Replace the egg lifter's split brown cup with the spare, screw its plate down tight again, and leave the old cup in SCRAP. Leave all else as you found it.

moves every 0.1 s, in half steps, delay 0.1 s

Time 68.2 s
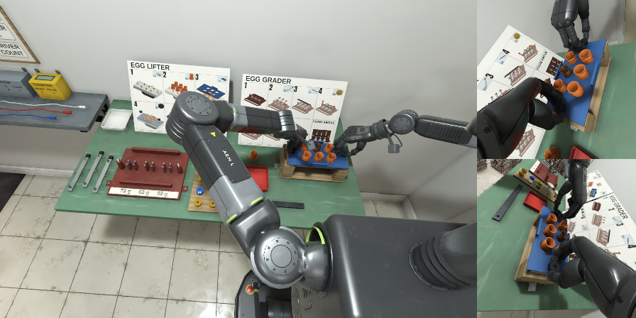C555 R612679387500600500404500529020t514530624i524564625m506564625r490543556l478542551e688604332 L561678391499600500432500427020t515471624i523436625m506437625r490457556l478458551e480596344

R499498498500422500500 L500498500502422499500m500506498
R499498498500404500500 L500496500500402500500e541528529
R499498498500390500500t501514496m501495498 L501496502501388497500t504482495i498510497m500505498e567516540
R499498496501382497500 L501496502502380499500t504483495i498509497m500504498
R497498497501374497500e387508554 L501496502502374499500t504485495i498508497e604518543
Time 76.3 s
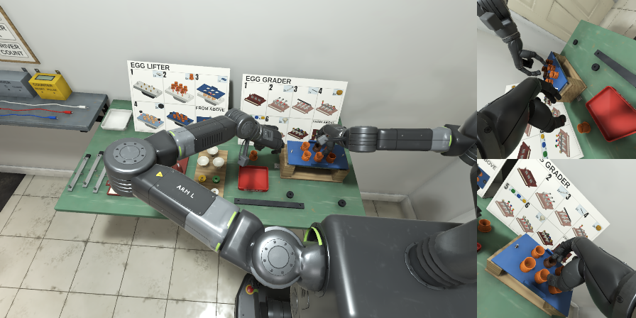C555 R586669387499600509494491599034t515522624i523571625m506572625r490540566l478539559e667613346 L533666381502592540400500504034t515477624i524429626m507429625r490460566l478461560e452604316

hold
hold
hold
Rt500499500i500501500
Rt500490501i501513500m500506500r500500502l500500501
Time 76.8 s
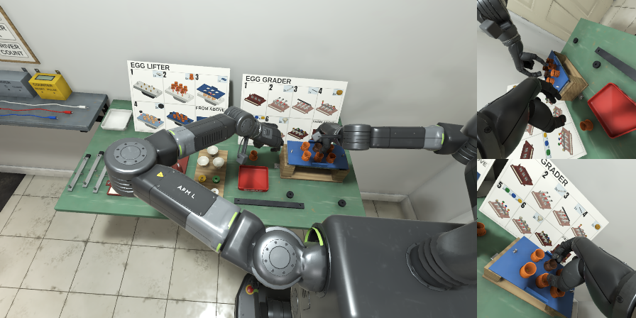C555 R585669389500600509498491600034t515522624i523571625m506572625r490540566l478539559e664613347 L533666382502591541400500505034t515477624i524429626m507429625r490460566l478461560e452604316

Rt499470499i500532496m500524499r499504520l501498509
Rt500454491i498547487m499542492r496531545l499510534
Rt499454483i497542484m498547485r497575541l494548544
Rt500469482i498528485m498532487r497579520l489583517
Rm498517491r501557497l490571494
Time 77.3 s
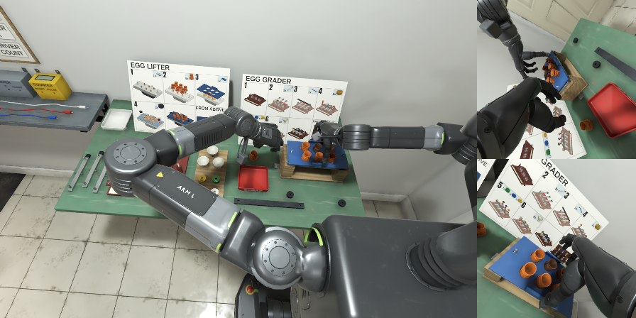C555 R585669389500600509498491600096t514475615i522622613m505618616r486588616l475565604e664613347 L533666382502591541400500505034t515477624i524429626m507429625r490460566l478461560e452604316

Rt501493494m499508495r501525490l496540479
Rt501498498r501512493l501512489
R502504499t501504504i500497503m500496504r500497503l503499501
R504528499500502500500i500495504m500495504r500496504l502498503
R504548499t500504504i500496504m500495504l501497504
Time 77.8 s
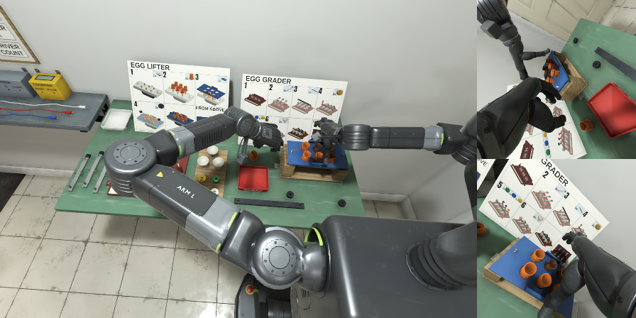C555 R585671389500600509498491600096t515467609i521627609m504626612r487625610l471620589e664615347 L533666382502591541400500505034t515477624i524429626m507429625r490460566l478461560e452604316

R504550499500502500500t500504504i500496504m500496504r500497502l501498502e492528500
R502542499i500496504e492522500
R501538497t500503502i500496503e494520500
R501532497t500501500i500498501m500498500e498516501
R501516497t500506503i500495502m500497501
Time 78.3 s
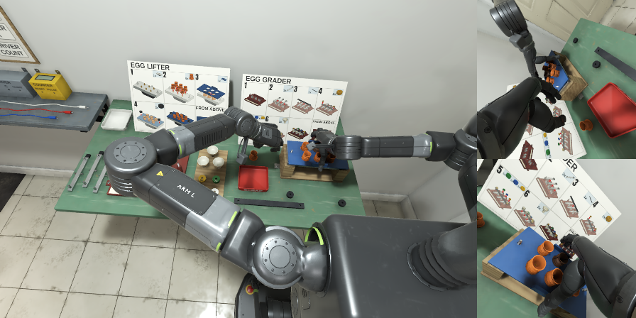C555 R585682389500600508499492600096t515471613i521622614m504622616r487622612l472616593e663620347 L533666382502591541400500505034t515477624i524429626m507429625r490460566l478461560e452604316

Rt500501501i500500501m500500499
Rt500503502i500498501m500498501r500495504l500498502
R502498499t500496497i500502499m500502499r500497503l499500500
Rt500499499m500501500r500501500l499503498
Ri500501500m500500501r500499501l500499501
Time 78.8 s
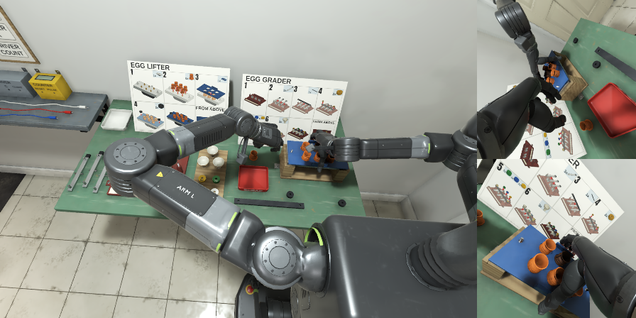C555 R585684389500600509499491600096t515471613i521620615m504621616r487619614l472615594e662621347 L533666382502591541400500505034t515477624i524429626m507429625r490460566l478461560e452604316

Rt500499500i500496504m500495504r500494504l500495504
Rt500497499i500495504r500494504l500495504
Rt500497498i500493505m500494504r500494504l500495504
Ri500491504m500494503r500494503l500495503
Ri500492504m500494503r500494503l500495503
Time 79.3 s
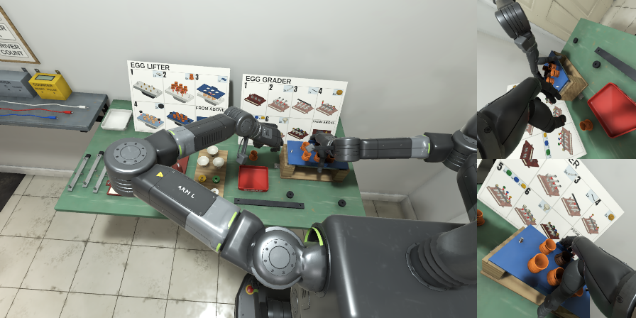C555 R585684389500600509499491600096t515469612i521615619m504615620r487613618l472610598e662621347 L533666382502591541400500505034t515477624i524429626m507429625r490460566l478461560e452604316

Ri500498501m500495503r500494503l500496503
Rm500496503r500495502l500497503
Rm500496503r500495501
Rm500495501r500501500l501497502
Rm500498500r500501500
Rt500503502i500495502m500498500r500498501
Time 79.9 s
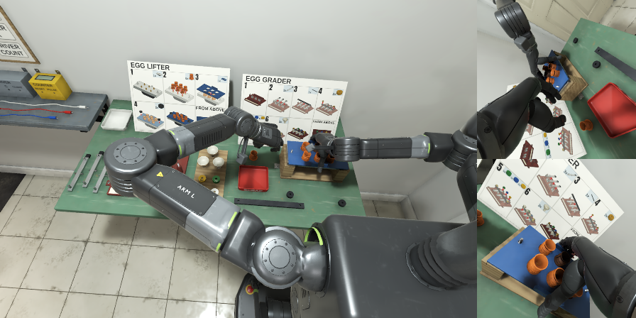C555 R585684389500600509499491600096t515469612i521613621m504608625r487608621l472603603e662621347 L533666382502591541400500505034t515477624i524429626m507429625r490460566l478461560e452604316

Rt500507504i500493503m500497501r500498501
Rt500508505i500493503m500496501
Rt500507503i500492503m500495501r500498500
Rt500505502i500491503m500494500r500498500l500498501
Rm500494501r500497501
Rt499501501m500494501r500497501
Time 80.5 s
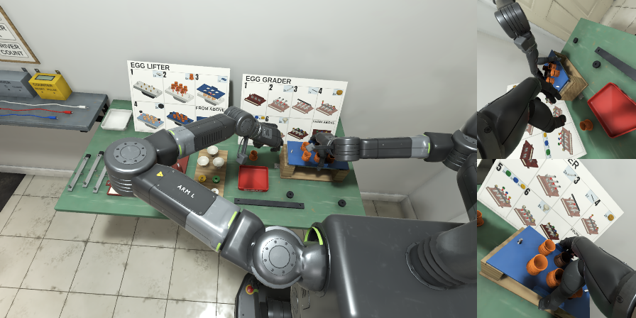C555 R585683390500600509499491600096t515477617i521610622m504606625r487606622l472600604e662621347 L533666382502591541400500505034t515477624i524429626m507429625r490460566l478461560e452604316

hold
Rr500498500
R502494493 Lt500503500i500497500m500497500
R502480493
R503462495 Lm500497500
R503452495
R506452492t501503501i499495502m500495500
R518454484500494500500t500504501m500496500
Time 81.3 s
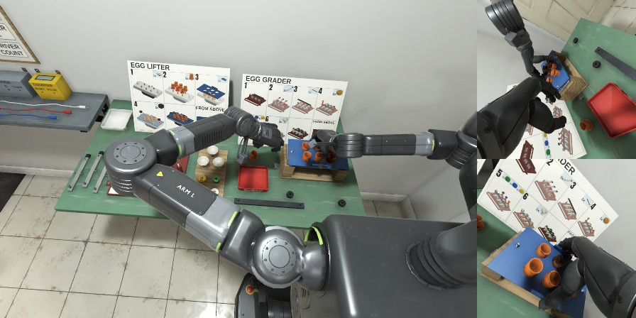C555 R585677389500600509499491600096t515478617i522605624m504604626r488604622l472600604e664617347 L533666382502591541400500505040t515480624i524426626m507426625r490460566l478461560e452604316

R538460469500482500500e554474477
R571476446500468500500t500502501i500497501e602478451
R598492425500456500500t500501501e632484421 Le500500500
R614506410498450501500e646496391
R611502406498450501500t500499499i499497501m500487502e638494373 L510492497500502500500
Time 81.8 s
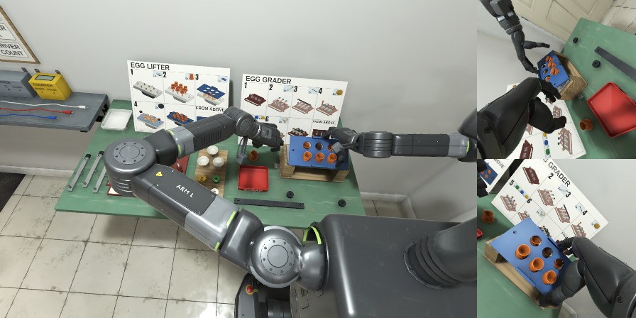C555 R597670381498599510479490597096t515482619i521606624m504614623r488604622l472600604e682613338 L533667383502591541400500505040t515480624i524426626m507426625r490460566l478461560e452605316

R601502420498452501500t500501500i500498501m500497500l500499501e612490370 L526500502500508500500
R584500434498458501500t500493497i500495501m500497500r500498500l500503499 L547502510500514500500
R553498460498474501500t500496499i500494500m500495500r500496500l500501500 L550502513500516500500
R522496485500490500500m500495500r500496500l500497502 L530498509
Rt500499499i500497499m500495500r500496500l500497501
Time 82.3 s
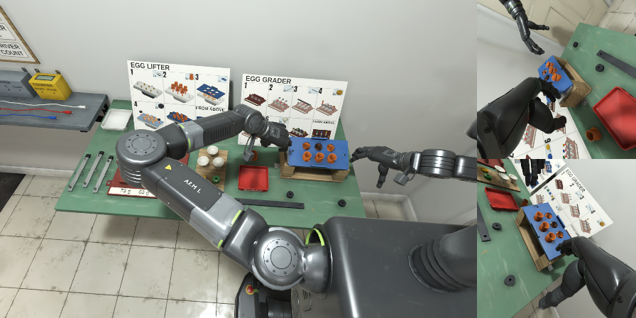C555 R620671362495600508445490583096t515477617i521597626m504598625r488602622l472602604e708611308 L541666384505591541401500513040t515480624i524426626m507425625r490460566l478461560e457604323

R498500501t500498498i500495500m500495500r500496500l500496502
Rt500497498i500494500m500495500r500496500l500499501
Ri500494500m500495500r500496500l500504498
Rt500494497i500494500m500495500r500496500l500501499
Rt500494496i500494500m500495500r500496500l500497501
